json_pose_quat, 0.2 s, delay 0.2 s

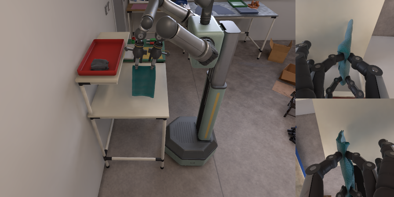R 499 97 310, 15 4 -99, -2 -100 -5, 3, tips 0 -14 144, 23 78 145, 0 6 147, -23 78 145. L 392 96 308, 24 0 -97, 3 100 0, 2, tips 0 13 145, 23 -77 145, 0 -6 144, -23 -78 145. Base. Camera 366 1243 1039, 4 -74 -67, -100 -3 -2
{"right": {"position": [0.499, 0.097, 0.310], "rotation": [0.022, -0.997, 0.013, -0.077], "gripper": 0.003, "thumb": [0.000, -0.014, 0.144], "index": [0.023, 0.078, 0.145], "middle": [0.000, 0.006, 0.147], "ring": [-0.023, 0.078, 0.145]}, "left": {"position": [0.392, 0.096, 0.308], "rotation": [0.123, 0.016, 0.992, 0.000], "gripper": 0.002, "thumb": [0.000, 0.013, 0.145], "index": [0.023, -0.077, 0.145], "middle": [0.000, -0.006, 0.144], "ring": [-0.023, -0.078, 0.145]}, "base": [0.000, 0.000, 0.000]}

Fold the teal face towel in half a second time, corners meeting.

{"right": {"position": [0.500, 0.049, 0.273], "rotation": [0.023, -0.997, 0.013, -0.077], "gripper": 0.000, "thumb": [0.000, 0.009, 0.132], "middle": [0.000, -0.030, 0.121]}, "left": {"position": [0.392, 0.049, 0.270], "rotation": [0.146, 0.019, 0.989, -0.002], "gripper": 0.000, "thumb": [0.000, 0.002, 0.140], "middle": [0.000, 0.004, 0.139], "ring": [-0.023, -0.077, 0.145]}}
